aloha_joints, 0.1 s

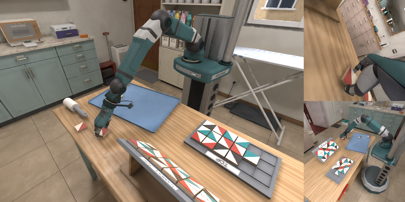R joints -6 58 81 1 -30, 751 65 20, 15 -28 -95, 88 48 -1, 27, tips 15 17 124, 15 75 125, 7 44 66. Torso joints 630. Base. Camera 853 616 554, -48 -66 -58, -80 60 -1
[-0.099, 1.008, 1.407, 0.020, -0.516, 0.28, 0.015, 0.017, 0.124, 0.015, 0.075, 0.125, 0.007, 0.044, 0.066, 0.630, 0.000, 0.000, 0.000]

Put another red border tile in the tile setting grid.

[-0.110, 0.931, 1.458, 0.045, -0.521, 0.13, 0.016, 0.038, 0.120, 0.017, 0.055, 0.121, 0.007, 0.045, 0.065, 0.630, 0.000, 0.000, 0.000]
